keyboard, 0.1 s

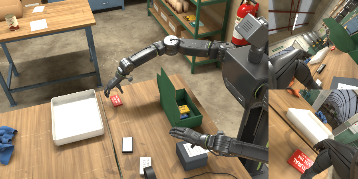R -187 1054 1214, 0 100 0, -94 0 -34, 81, tips 12 -7 104, 17 86 105, 3 87 105, -10 87 102, -23 82 89. L 154 961 780, -46 81 35, 71 58 -40, 81, tips 13 20 98, 17 -98 100, 4 -99 100, -10 -100 97, -23 -94 81. Base. Camera 1915, -4 64 76, 100 6 0

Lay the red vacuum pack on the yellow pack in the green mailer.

R> f9 x9
